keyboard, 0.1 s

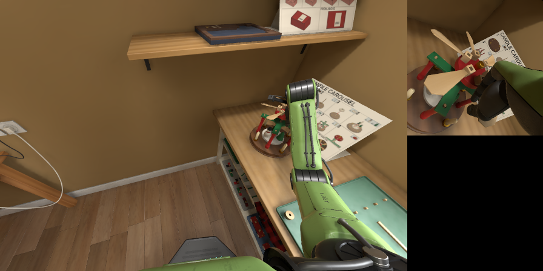R 385 413 464, 16 98 -10, 59 -2 80, 1, tips 15 35 124, 16 58 126, 6 43 75, -10 40 66. Base. Camera 642, 0 73 68, 100 0 0

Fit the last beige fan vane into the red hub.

> d4 s1 e1
